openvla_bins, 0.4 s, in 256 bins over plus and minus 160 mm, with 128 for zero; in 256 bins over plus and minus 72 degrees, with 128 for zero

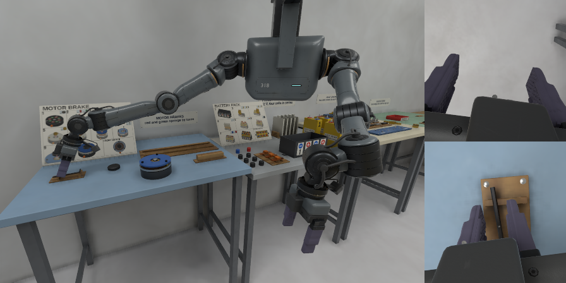R -610 125 807, -37 93 8, -48 -27 83, 28. L 225 244 525, -13 95 29, -17 -31 94, 82. Base. Camera 1238, 0 -95 -31

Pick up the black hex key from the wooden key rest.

127 132 130 128 128 128 75 128 128 128 128 128 128 222 128 128 128
